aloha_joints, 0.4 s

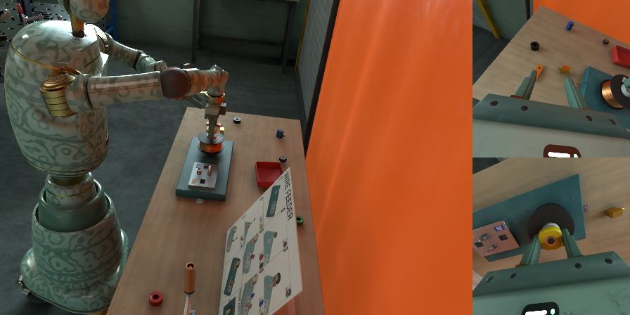R joints 112 6 -113 75 133 -86 104, 543 -13 118, 0 0 -100, 26 96 0, 42. L joints 52 52 -59 137 47 -104 -77, 505 206 128, 79 0 -61, 1 -100 1, 56. Torso joints 272. Base. Camera 384 -1373 886, 16 83 -54, 99 -13 9
[0.906, 0.902, -1.025, 2.393, 0.816, -1.817, -1.342, 0.51, 1.959, 0.112, -1.971, 1.312, 2.314, -1.506, 1.816, 0.38, 0.272, 0.000, 0.000, 0.000]

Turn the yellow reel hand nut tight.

[0.906, 0.902, -1.025, 2.392, 0.816, -1.816, -1.343, 0.51, 2.028, 0.084, -2.076, 1.317, 2.387, -1.419, 2.325, 0.50, 0.272, 0.000, 0.000, 0.001]
